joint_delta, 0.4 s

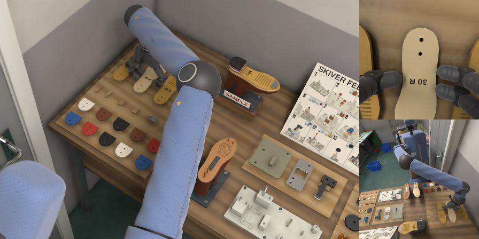R joints 109 2 -126 61 -67 33 75, 961 25 21, -1 0 -100, 27 96 0, 50, tips 0 -37 160, 15 35 162, -15 35 162. Torso joints 499. Base. Camera -167 -329 1384, 58 10 -81, 28 -96 8

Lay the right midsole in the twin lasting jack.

R500500500500500499500490t500504498i500495498m500495498 B500500500
